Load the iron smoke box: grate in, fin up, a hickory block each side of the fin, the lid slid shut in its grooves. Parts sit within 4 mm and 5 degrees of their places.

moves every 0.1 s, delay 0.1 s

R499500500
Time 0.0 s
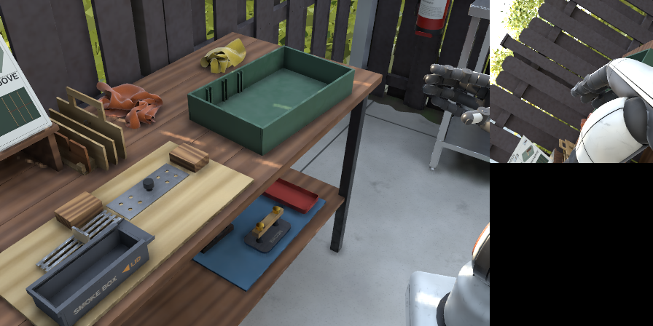C537 R601614454402482495495496600136t521485675i530648677m506649678r482650673l460647646e615552382

hold
Ri501500500m501500500r500485502l500497502
Ri503500500m502500500r501441491l502469509
Rm503500500r502416458l509424494
Ri503501500r503429424l511413455
Rr501467433l506445432
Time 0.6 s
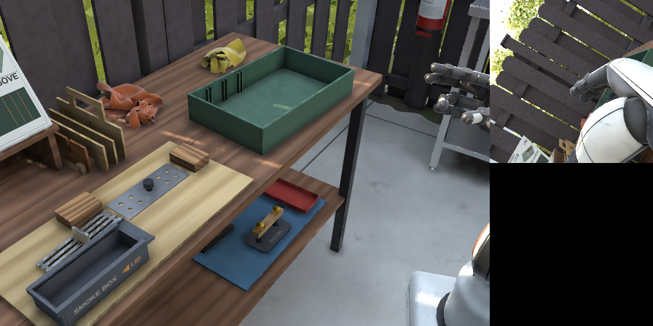C537 R601614454402482495495496600136t521485675i533649677m508649678r484563631l468571639e615552382

Rr501494464l502484451
Rl501501481
Ri500499500r501500498l501501494
R493501499503499499500t500506502i500494501m500494500l501501495
R482503498507496498500t500511502i500489501m500488500l500501496
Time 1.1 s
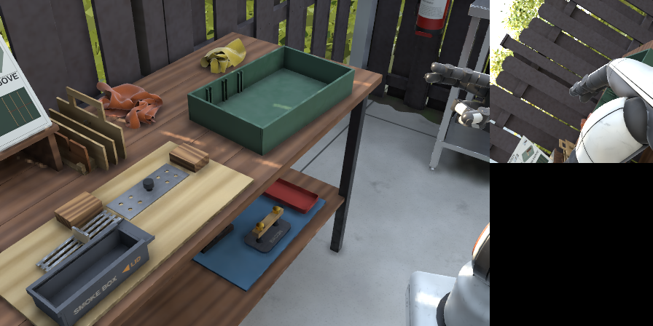C537 R601614454402483494495495600136t521484675i534645678m509649678r486557594l470555587e615552382

R468506496512493497500t500511501i500493499m500488500
R455509495517491496500t500511500i500496498m500488500
R446510494521490496500t500509499i500494498m500488500
R443511493522489495500t500511500i500489500m500488500
R443511492522489495500t500512500i500488500m500488500
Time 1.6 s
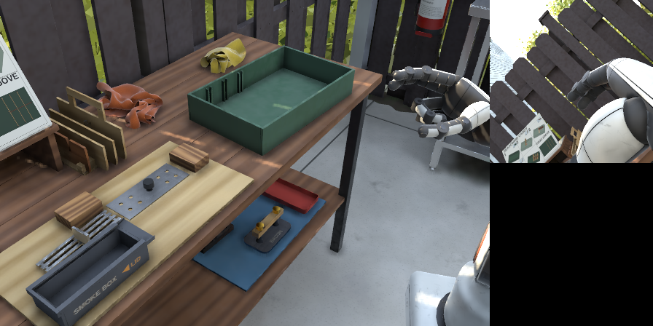C537 R575619451404497473476463590103t522503677i533629678m509627678r486557594l470555585e615553390

R443511492522489495500t500512500i500487500m500488500
R443511493522489495500t500511500i500488500m500488500
R442511492522489495500t500510500i500488500m500488500
R442510492523490494500t500510500i500488500m500488500
R443510491522491494500t500510500i500488500m500488500
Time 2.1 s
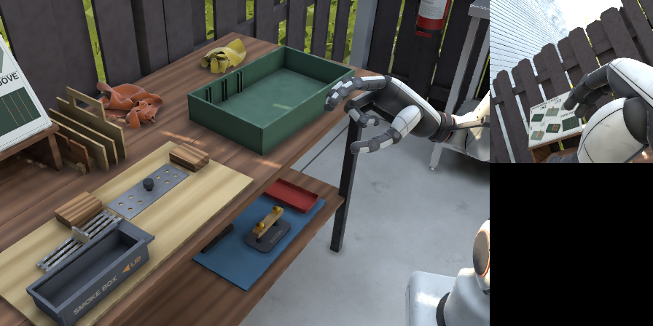C537 R547626446412519456455437562071t522519677i533611678m509610678r486557594l470555585e610555398

R442510491523490495500t500509500i500490500m500495500
R442510491523490495500t500510500i500495500m500495500
R442510491523490495500t500501500r500500499
R442509490523491495500t501511498i499493499m500491498r500501497l501501497
R442509490523491495500t500503500i500499500m500499500r500501500l501500500
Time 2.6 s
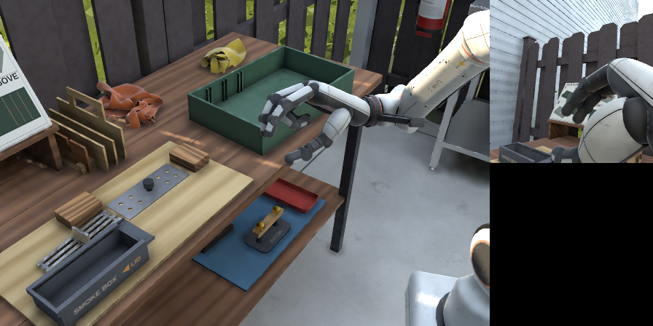C537 R512634441428550452437424515046t522531676i533599678m509599678r486557593l470556584e598556401

R441509490524490495500t500510498i500496499m500496499r500500499l501500499
R443509490523490496500t499498501i501503501m500503501r500500502l500499501
R442509489523490496500
R442509489524491496500r500500501l500500501
R442509489524491496500
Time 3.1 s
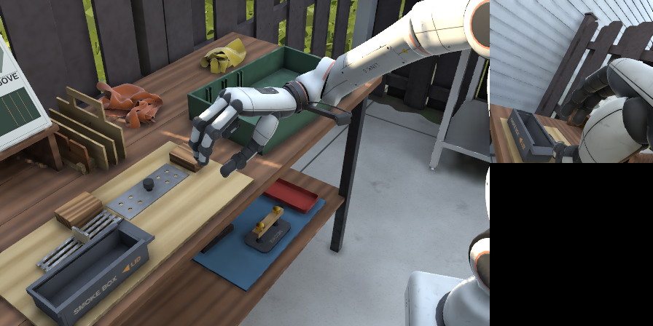C537 R484640436443573463431433473043t521535677i534599678m509598678r486557594l470555584e588558402

R443509489524490497500
R442510489524490497500
R442510488523490497500
R441511487523490497500
R443513488522491497500
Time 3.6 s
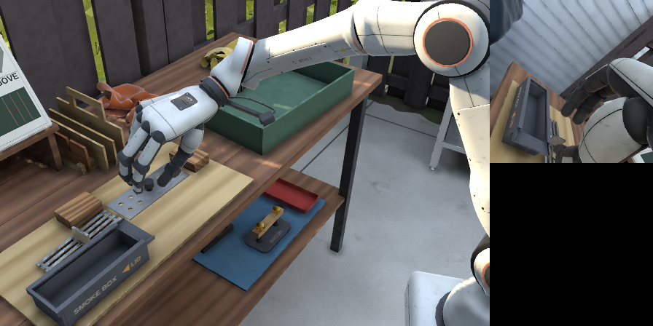C537 R449648431458590490437463431044t521534677i534599679m509599678r486557594l470555585e568565403

R444515489520491498500
R446516489517492498500
R449518490515493499500
R459516492512495500500
R471512495509497501500
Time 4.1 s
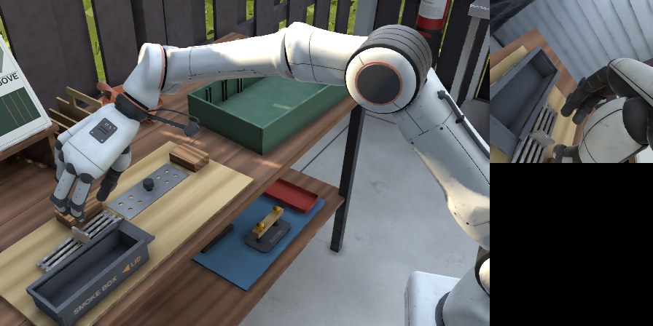C537 R421659426465593511448490415044t521534677i534599679m509599678r486557594l470555585e547579403

R483505498505499502500
hold
hold
hold
R501499500
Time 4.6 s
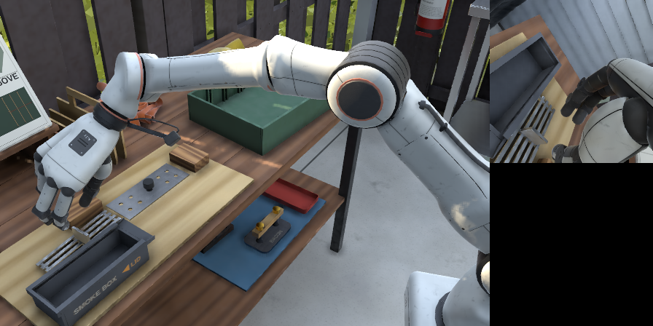C537 R417660426464592515449493414044t521534677i534599679m509599678r486557594l470555585e545582403

hold
R501498500
hold
hold
hold
R502507500t500504500i500495500m500497500
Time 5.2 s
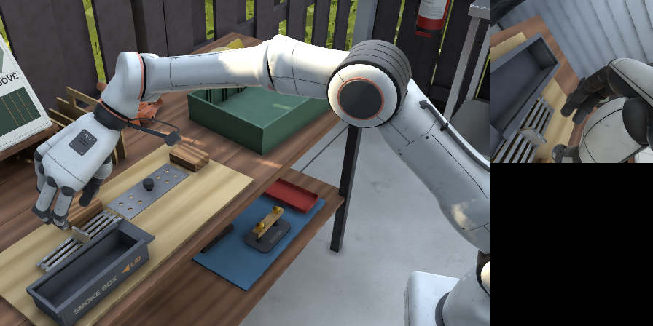C537 R417660426463592515449493415044t521534677i534599679m509599678r486557594l470555585e545582403

R503515500t500506500i500493500m500495500
R503522500500500499500t500506500i500493500
R502523501t500505500m500495500
R501522500t500504499i500496499m500498499r500500499l500500499
R501519500t501510497i499494498m500495498r500500496l501501497
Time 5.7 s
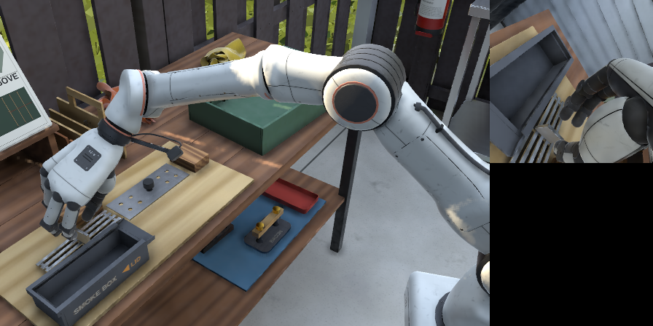C537 R418670426464592515448494415030t521541677i534592679m509593678r486557594l470555585e544584404

R501514500t500501500i500500499m500499500r499500500l501500500
R502510500t500498501i500502500r500500501
R502505500
Ri500501501
Rt500499500
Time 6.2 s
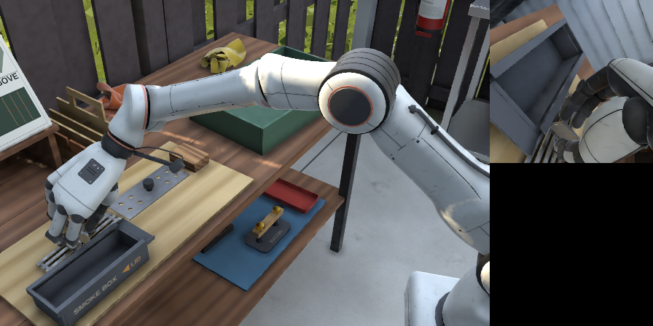C537 R418676426464592515448494415027t521542677i534591678m509591678r486557594l470555584e542585404

hold
Rt500503500i500497500m500498500
Rt500505500i500494500m500496500
Rm500496500
Rt500504500i500494500m500495500
Rt500504500i500494500m500496500
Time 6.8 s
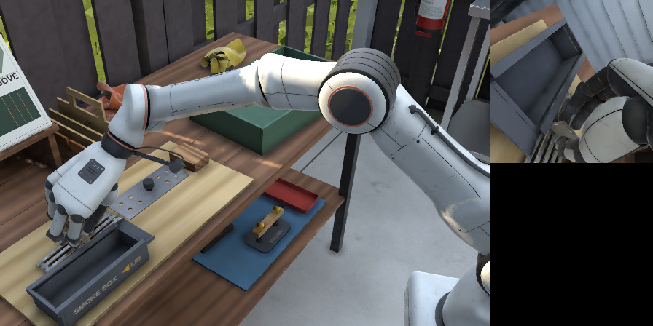C537 R418676426464592515448494415018t522547677i534586678m509587678r486557594l470555584e542585404

Rt500504500i500494500m500495500
Rt500504500i500494500m500495500
Rt500504500i500494500m500495500
Rt500504500i500494499m500495500
Rt500504500i500499499m500495500
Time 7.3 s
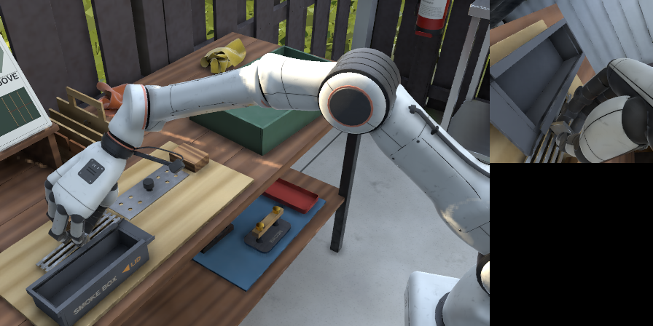C537 R418676426464592515448494415004t522553677i534577679m509579678r486557594l470555584e542585404

R501499500t499500500i499500499m500495500
R501498500t500502499i499497499m500500499
R501496500t500506498i499494499m500498499r500500499l500500499
R501487500t501512496i499492498m500497497r500500496l500500496
R501475500t501514495i498492497m500495497l501500496
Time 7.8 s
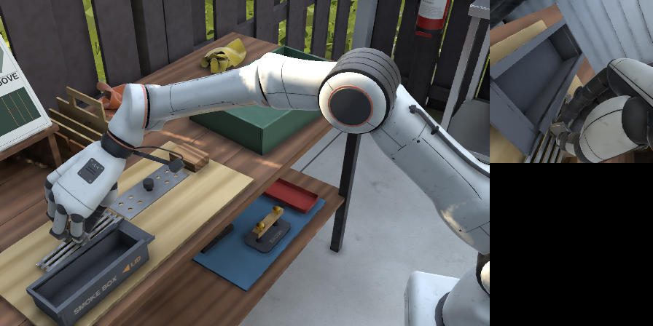C537 R418675426464592515448494415003t522553677i534576679m509578678r486557593l470555584e542585404

R502464498t501514496i498494498r500500496l501501496
R504460493m499494498r500500496l501501496
R511468478500502500500r500500496
R519480462500503500500i499493497r500501496l501501497
R523492453500503500500r500501496l500501497
